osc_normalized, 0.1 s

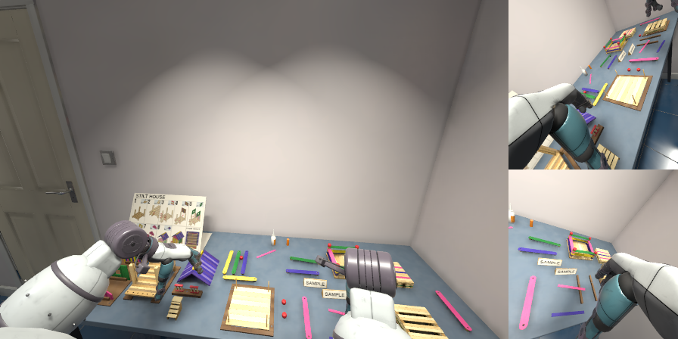R 679 122 176, 0 0 -100, 100 0 0, 98, tips 21 -14 152, 25 129 153, 6 81 140. L 381 592 159, 0 0 -100, -100 0 0, 119, tips 21 13 152, 30 -130 154, 6 -130 154. Base. Camera 173 63 712, 71 64 -30, 67 -74 0

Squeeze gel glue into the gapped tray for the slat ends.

[0.000, 0.000, 0.000, 0.000, 0.000, 0.000, -0.45, 0.000, 0.000, 0.000, 0.000, 0.000, 0.000, 0.003, -0.012, -0.026, 0.000, 0.000, 0.000, 0.000, 0.000, 0.000, -1.00, 0.000, 0.000, 0.000, 0.000, 0.000, 0.000, 0.000, 0.000, 0.000, 0.000, 0.000, 0.000]
